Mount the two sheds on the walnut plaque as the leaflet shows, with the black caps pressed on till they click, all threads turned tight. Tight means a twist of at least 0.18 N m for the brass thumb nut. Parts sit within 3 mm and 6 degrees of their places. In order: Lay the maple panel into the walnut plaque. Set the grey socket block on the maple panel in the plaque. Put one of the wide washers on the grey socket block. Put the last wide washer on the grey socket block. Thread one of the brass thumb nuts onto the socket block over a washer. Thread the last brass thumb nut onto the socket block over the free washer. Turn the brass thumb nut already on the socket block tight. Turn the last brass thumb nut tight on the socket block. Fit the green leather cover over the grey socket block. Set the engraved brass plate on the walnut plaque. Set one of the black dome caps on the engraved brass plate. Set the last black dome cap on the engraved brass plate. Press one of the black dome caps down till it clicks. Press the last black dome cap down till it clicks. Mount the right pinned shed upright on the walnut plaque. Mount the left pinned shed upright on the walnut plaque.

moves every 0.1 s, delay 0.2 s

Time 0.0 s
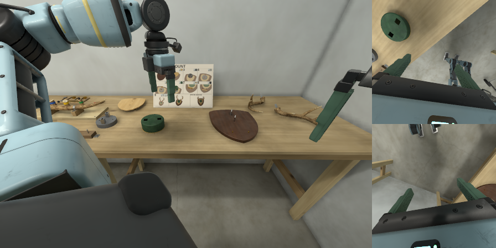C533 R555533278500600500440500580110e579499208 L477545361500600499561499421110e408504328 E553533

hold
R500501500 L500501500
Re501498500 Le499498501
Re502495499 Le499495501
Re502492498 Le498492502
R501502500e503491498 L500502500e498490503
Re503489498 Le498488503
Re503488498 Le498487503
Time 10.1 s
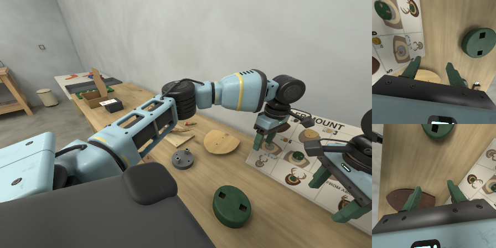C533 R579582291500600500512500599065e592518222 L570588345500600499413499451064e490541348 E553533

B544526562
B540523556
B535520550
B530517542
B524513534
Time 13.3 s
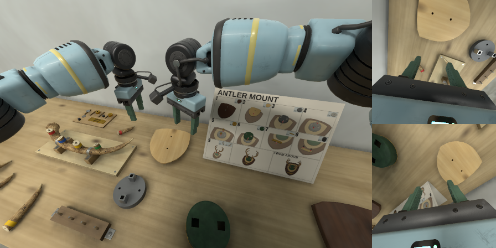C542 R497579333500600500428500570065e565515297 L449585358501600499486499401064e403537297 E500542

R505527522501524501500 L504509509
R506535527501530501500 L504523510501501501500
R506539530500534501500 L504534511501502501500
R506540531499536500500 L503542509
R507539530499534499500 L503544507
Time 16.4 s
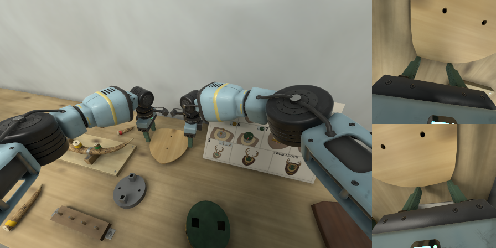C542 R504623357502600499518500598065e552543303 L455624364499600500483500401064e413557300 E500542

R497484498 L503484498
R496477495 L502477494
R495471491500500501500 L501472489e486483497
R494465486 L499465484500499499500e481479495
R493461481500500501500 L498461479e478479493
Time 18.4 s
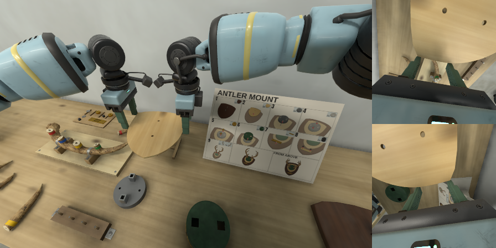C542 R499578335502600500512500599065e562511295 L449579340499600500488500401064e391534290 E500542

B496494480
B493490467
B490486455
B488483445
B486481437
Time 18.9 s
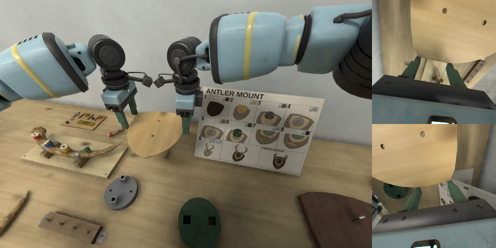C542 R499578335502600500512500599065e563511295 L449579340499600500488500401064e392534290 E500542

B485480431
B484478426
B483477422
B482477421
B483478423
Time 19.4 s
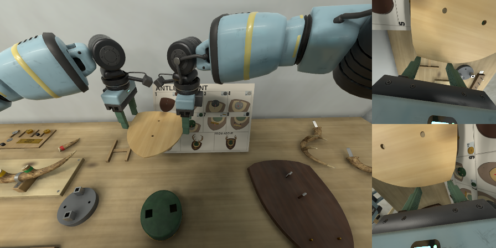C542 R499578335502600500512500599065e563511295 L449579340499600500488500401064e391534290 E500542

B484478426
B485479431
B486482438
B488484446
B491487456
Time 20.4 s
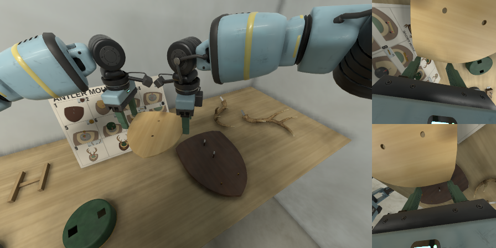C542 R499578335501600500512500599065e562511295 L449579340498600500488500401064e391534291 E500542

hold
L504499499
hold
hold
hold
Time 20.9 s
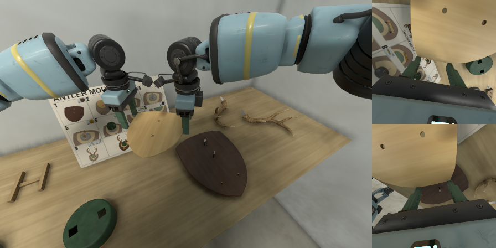C542 R499578335502600500512500599065e562511295 L449579340499600500488500401064e391534290 E500542

hold
hold
R500503502500498502500 L505503498500498499500
R503508505500495502500 L508509496500495499500
R507516510500491501500 L512517493500491499500
R510523514500488501500 L516522490500487499500
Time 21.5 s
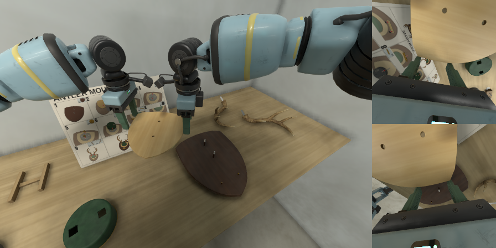C542 R500580336501600500509500600065e563512296 L450581340499600500491500400064e391535291 E500542

R512530516500484501500 L520529487500483499500
R513533518500482501500 L524533486500481499500
R513535518500481502500 L526536484500481498500
R511535518500481502500 L527534485500481498500e509513506
R508532515500482501500 L526531486500482499500e512511507
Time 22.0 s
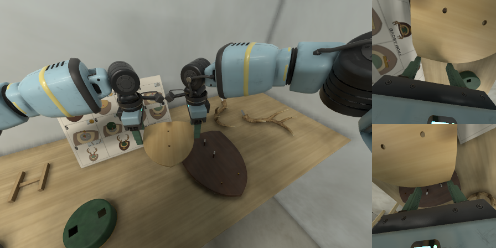C542 R508596345501600500479501598065e567524300 L459596333498600500522500402064e393542293 E500542

R506526512500485501500 L523526488500485499500e511511506
R503519508500489502500 L518519491500489498500e508509504
R500513504500493502500 L513512494500493498500
R498506501 L508505497
hold
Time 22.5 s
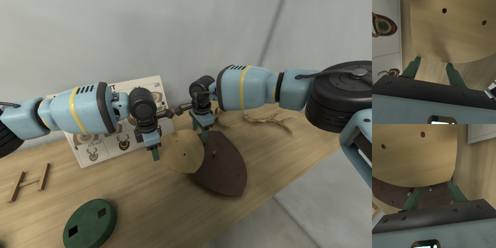C542 R513609351501600500455501589065e567533302 L468609327498600499545500411064e398547295 E500542

hold
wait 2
R500499500 L507500502
R505500501 L512500503
R512500503 L520500505
R519500505 L526500507
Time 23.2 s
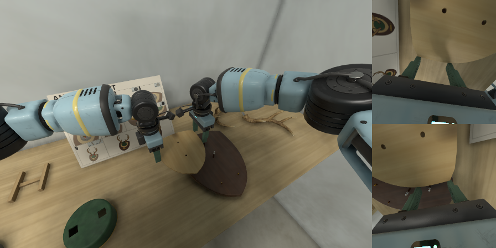C542 R514609352501600500455501589065e569534302 L469610328498600499546500411064e400548296 E500542

R524501507 L531500509
R528502508500501501500 L535501511
R530501508e519499496 L537501511
R530501508e517498496 L537501511501501498500
R527502507500502501500 L534501510
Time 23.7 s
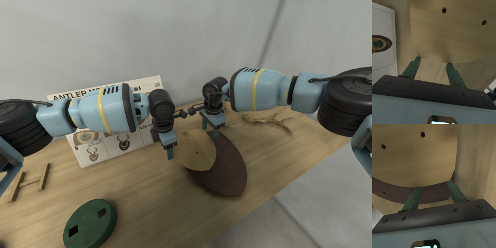C542 R527610356501600500455500589065e578534301 L482611332498600499545500411064e415549301 E500542

R523503506 L530502509
R516503504 L524502507
R510503502 L517503504
R503503500 L510502502
R499502499 L506501501
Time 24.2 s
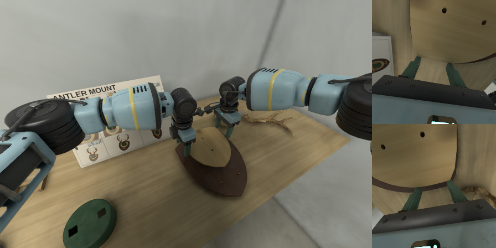C542 R541612359501600501456500590065e584535299 L496612336498600499545500411064e427551303 E500542

R497501499 L504500501
hold
hold
hold
hold
R496500498 L503500500
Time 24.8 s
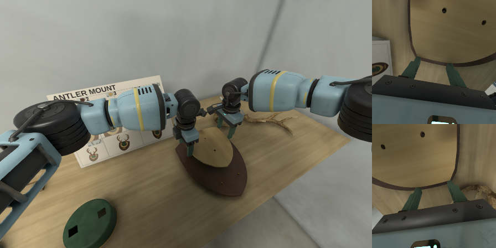C542 R542613360501600501456500590065e584536299 L497613336499600499545500411064e428551303 E500542

R496501498 L503501500500501499500e501497500
R496502498 L503502500
R496503498499501501500 L503501500
R496503498 L503502500
R496502499 L503502500
R496501499
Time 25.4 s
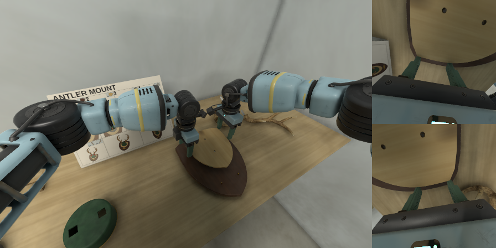C542 R542614359502600500456501590065e584536299 L497614336498600499544500410064e428551303 E500542

hold
hold
R496502499 L504501500
R496504499 L504504500
R497508498 L504507500
R497510499 L504509501
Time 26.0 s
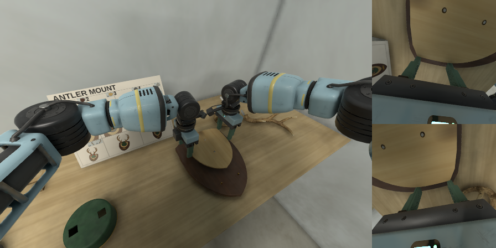C542 R542615360502600500456501590065e584537300 L497616336498600499544500410064e428552303 E500542

R496513499 L504512501
R496514499 L503514500
R496513498 L503512500
R496509498 L504508500
hold
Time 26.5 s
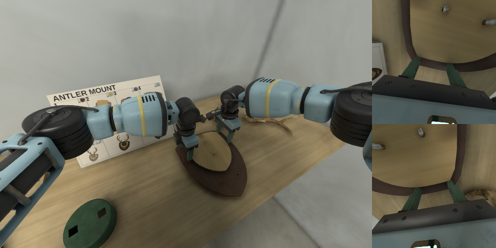C542 R542621359502600500456501590065e583541300 L497622336498600499544500410064e429556303 E500542

R496501499
hold
hold
R497499499499500502540 L502499500
R498498500500500502540 L501499500
R500495501500501501540 L499496499
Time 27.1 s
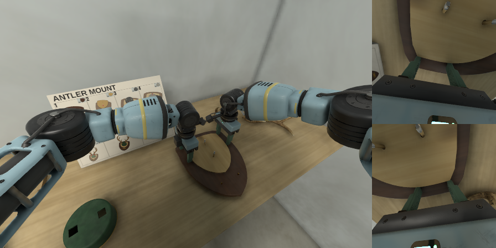C542 R543623359502600500456501590065e583542300 L497624336498600499544500410064e429556303 E500542

R503490502500501500526 L498493498
R504483502 L496487498
R501478501499501501500 L495482497
R491474500499504503500 L494477496
R480472498498507505500 L491475494e487484499
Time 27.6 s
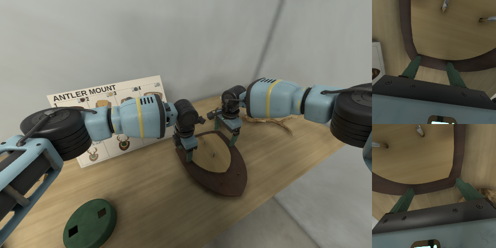C542 R543616360500600499457501590106e584539300 L496618335500600500544500410064e426554303 E500542

R467474495497510508500 L486474490e481483498
R457478494497513511500 L480475485e474484496
R450482491497515512500e489494502 L474476481500500499500
R446483490497515513500e488494502 L470477478
R444486489498516514500e490497502 L468478476
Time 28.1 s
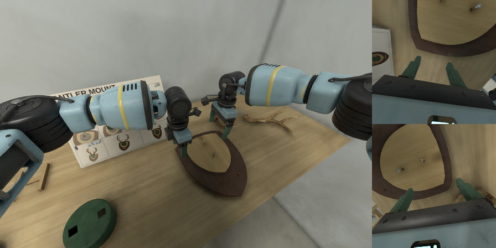C542 R528605358486599497473500596106e580534300 L489606329500600500544500410064e414545301 E500542

R445490489498516514500e491499502 L468480475
R452492490499514512500 L471482478500500500500
R458493492500512511500 L475486481
R470494494500509508500 L483489486
R481498496500506505500 L489494491
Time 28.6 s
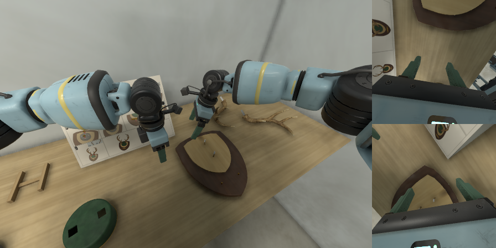C542 R500598352463593501501500600106e575533301 L472595317501600501544500410064e396540294 E500542

R491499499500503503500 L495497496
hold
hold
hold
hold
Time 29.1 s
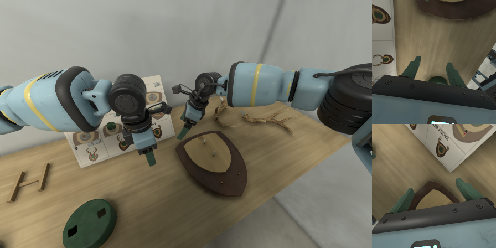C542 R492597351457590504509500600106e574533301 L468593314501600500544500410064e393540292 E500542

B498503505
B494507513
L498500499500500499500 B490512523
B486517532
B482522541
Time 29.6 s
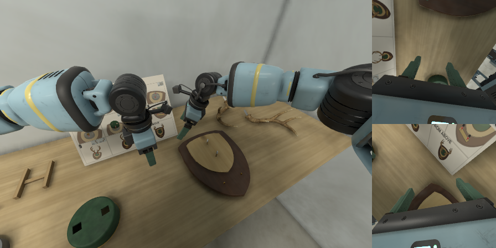C542 R492597351456590504509500600106e574533301 L468593314501600500544500410064e392540292 E500542

R499500499 B478526548
B475529554
B472532560
B470533564
B469534566
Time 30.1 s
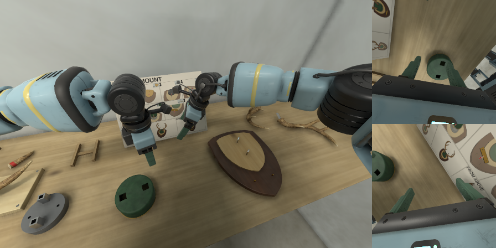C542 R492597351457590504509500600106e574533301 L468593314501600500544499410064e392540292 E500542

B469535567
L501500500 B469535568
B470534566
B471533563
B473531558
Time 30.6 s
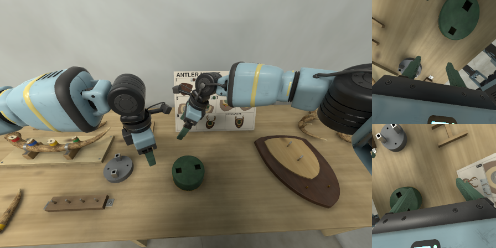C542 R493597351457590504509500600106e579533301 L468593314502600500544499410064e397540296 E500542

B476528553
R501500500 B479524546
B483520539
B487516530
B491511521
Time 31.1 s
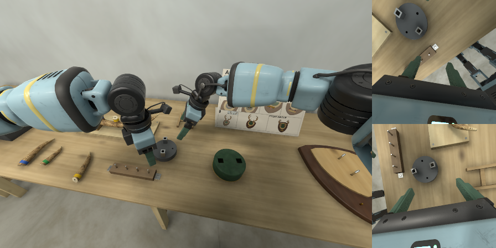C542 R493597351457590504509500600106e575533301 L468593314502600500544499410064e393540292 E500542

B495506512
hold
hold
hold
hold
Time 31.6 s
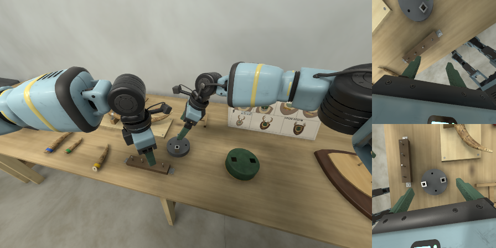C542 R492597351457590504509500600106e574533301 L468593314502600500544499410064e392540292 E500542

hold
hold
hold
R499505498
R497509496
R495514494500499499500
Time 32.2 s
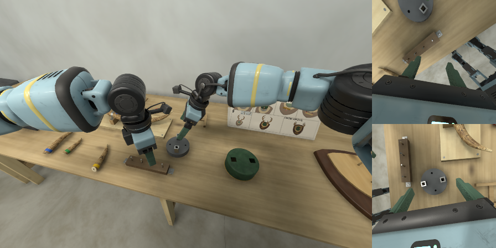C542 R492597351457590504509500600106e574533301 L468593314502600500544499410064e393540292 E500542

R494515494
R494515494500499499500
R496512495
hold
R500502500
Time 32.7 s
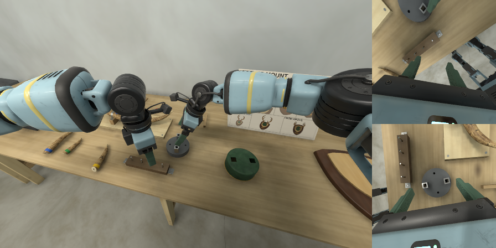C542 R490604348458591503507500600106e573536302 L468593314502600500544499410064e393540292 E500542

hold
R500500500
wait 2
R499504501
R497508503
R496513503
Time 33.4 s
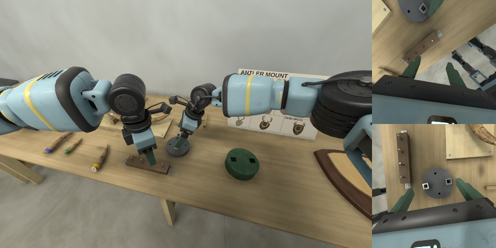C542 R489605348458591503508500600106e572536302 L468593314502600500544499410064e393540292 E500542

R495517503
R496519503499500499500
R498518502
R499515501500500500500
R500512501
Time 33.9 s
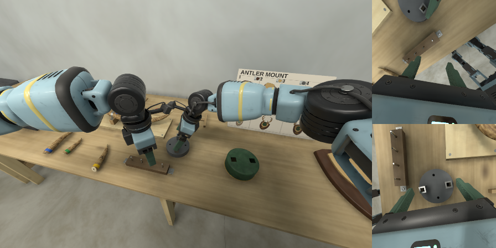C542 R488614349459591502507501600106e568542303 L468593314502600500544499410064e393540292 E500542

R500509500
R500506500
hold
hold
hold
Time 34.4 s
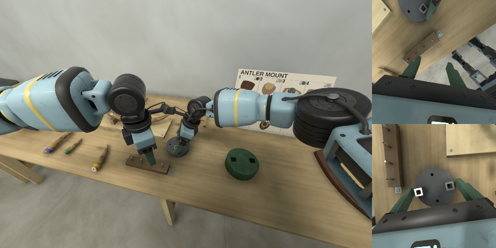C542 R487619350458591503507500600106e568545303 L468593314502600500544499410064e393540292 E500542

R500500500500500500473
hold
hold
hold
hold
hold
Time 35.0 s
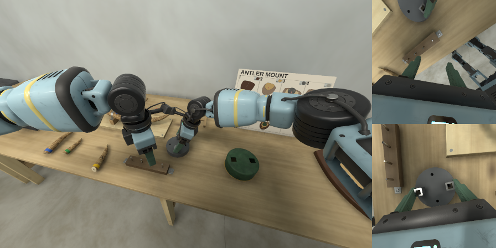C542 R487619350458591503507500600090e568545303 L468593314502600500544499410064e393540292 E500542

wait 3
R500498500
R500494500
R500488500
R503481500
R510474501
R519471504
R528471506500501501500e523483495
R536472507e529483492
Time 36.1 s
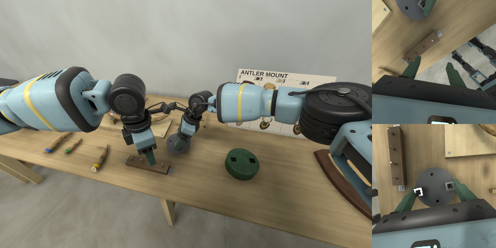C542 R490610350459591503507500600090e573539302 L468593314502600500544499410064e393540292 E500542

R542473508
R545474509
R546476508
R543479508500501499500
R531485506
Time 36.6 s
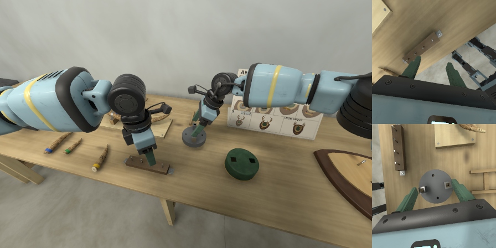C542 R511596354458591503509500600079e589533297 L468593314502600500544499410064e393540292 E500542

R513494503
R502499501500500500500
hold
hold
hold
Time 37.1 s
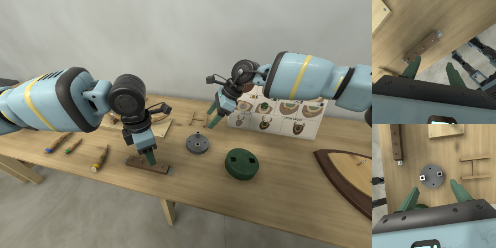C542 R522590356458591504509500600079e593532295 L468593314502600500544499410064e393540292 E500542

R500500500
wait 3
R497504499500500497527
R494510498499500492500
R489518497499500486500
R485523497498499481500
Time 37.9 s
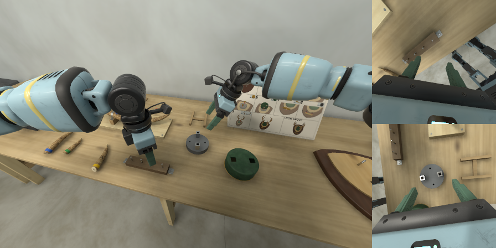C542 R520592356463593503509500600102e590531296 L468593314501600500544499410064e393540292 E500542

R483526496498499479500
R484525496499500479500
R488520496499500484500
R492512497499500490500
R497506499
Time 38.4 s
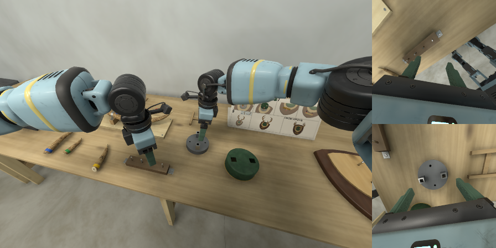C542 R513605354496600500509500600106e568531302 L468593314502600500544499410064e393540292 E500542

hold
R500500500500500500500
hold
hold
hold
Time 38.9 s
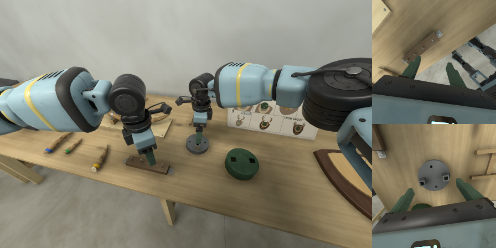C542 R511606353500600500509500600106e565531302 L468593314502600500544499410064e393540292 E500542

hold
R500504500
R500508500
R500514500
R499517500
R499519500
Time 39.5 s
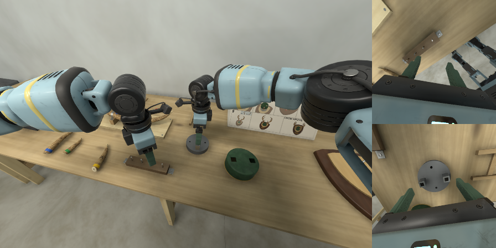C542 R512609354500600500509500600106e565533302 L468593314502600500544499410064e393540292 E500542

R500518500501500500500
R500516500
R500512499
R500508500
R500506500
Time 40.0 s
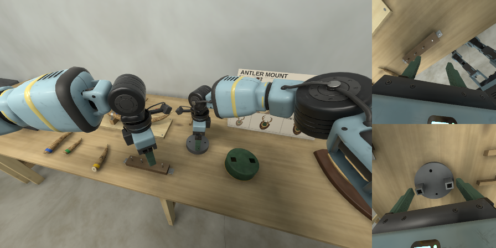C542 R511618353500600500509500600106e564538303 L468593314502600500544499410064e393540292 E500542

hold
hold
hold
R500500500500500500473
hold
hold
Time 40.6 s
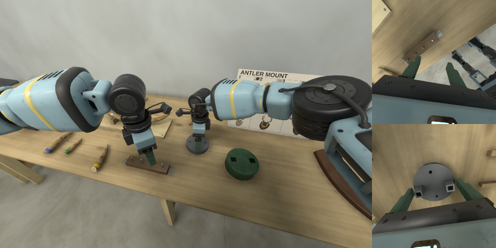C542 R511620353500600500509500600106e563539303 L468593314502600500544499410064e393540292 E500542

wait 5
R500499500
R500497500
R501492500
R502484499
R507479497500502500500e507483498
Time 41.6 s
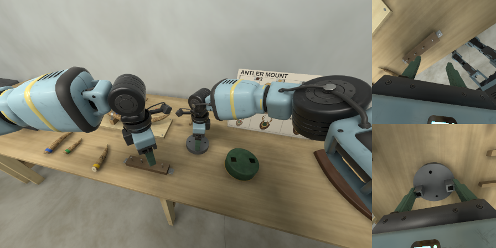C542 R511619353500600500509500600090e564538303 L468593314502600500544499410064e393540292 E500542

R514474495499505500500
R526473492499508500500
R537474488500511500500
R545478485500513500500
R549480484500514500500
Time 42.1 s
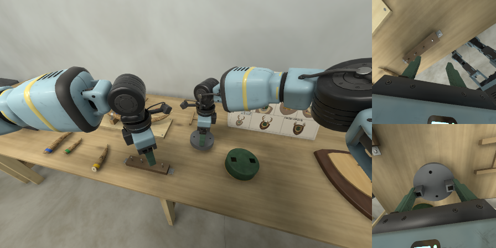C542 R520607351500600500517500598090e576528300 L468593314502600500544499410064e393540292 E500542

R552483484499515500500e545481479
R552484484499516500500
R552485484500516500500
R553488483500516499500e545500473
R554488484500516499500e545504470
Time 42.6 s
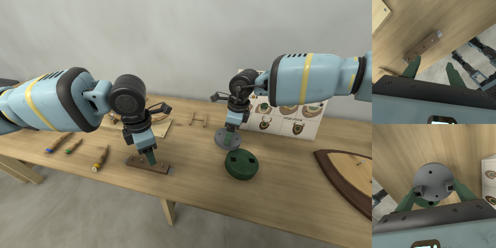C542 R546598342499600500544500590090e600520288 L468593314502600500544499410064e393540292 E500542

R554489484499517500500
R554489484500517500500e540510467
R554492484500517500500
R553494484500517500500e533515466
R554494485500517500500e530518466
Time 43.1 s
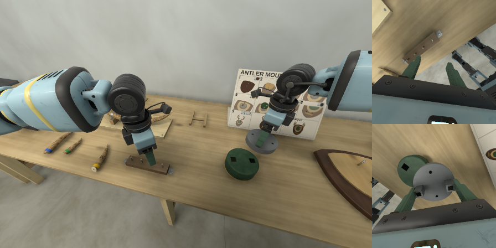C542 R575593333500600500569500572090e622523271 L468593314502600500544499410064e393540292 E500542

R554494485500517500500
R554494485500517500500
R554497485499517500500
R554497485499517499500
R554498486500517499500
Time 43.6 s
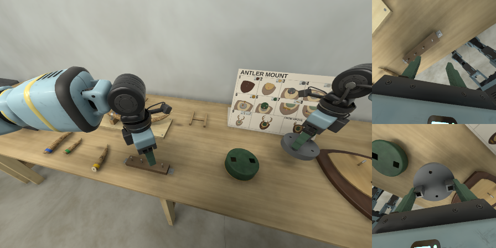C542 R604590325499600500588500547090e636532252 L468593314502600500544499410064e393540292 E500542

R554500486500518500500
R555502485500518500500
R554503486500517499500
R554505486500517499500
R553507487500518500500
